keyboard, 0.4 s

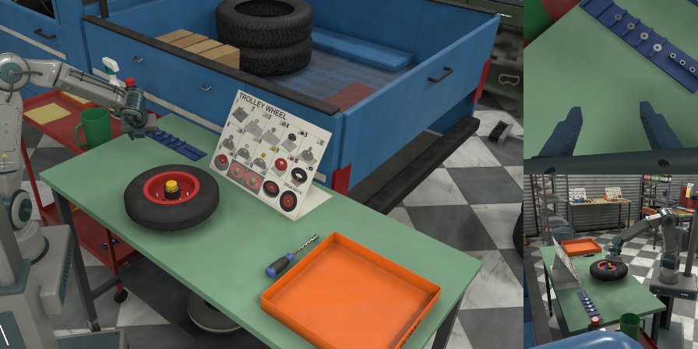R -395 910 1541, -6 82 58, 99 0 11, 63. Base. Camera 1939, 1 57 82, 100 -1 0

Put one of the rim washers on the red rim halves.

> a1 B 15 0 -3.9
